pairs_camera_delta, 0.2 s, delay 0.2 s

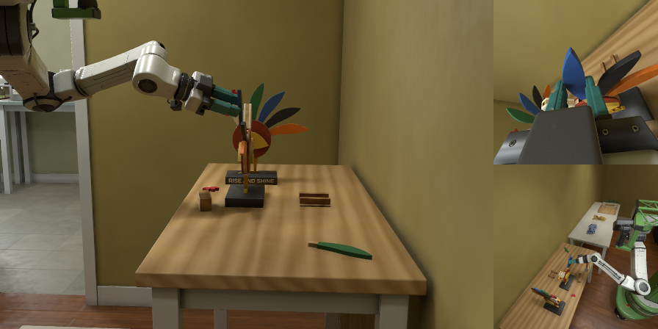R -29 -149 1358, 91 29 30, -5 79 -61, 31. Base. Camera 1175, 0 -98 -19

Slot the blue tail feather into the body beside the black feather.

position x=+12 y=+7 z=+4 rotation rx=+0.0 ry=+0.0 rz=-0.1 grip=-31 | base forward=+0 left=+0 turn_left=+0.0
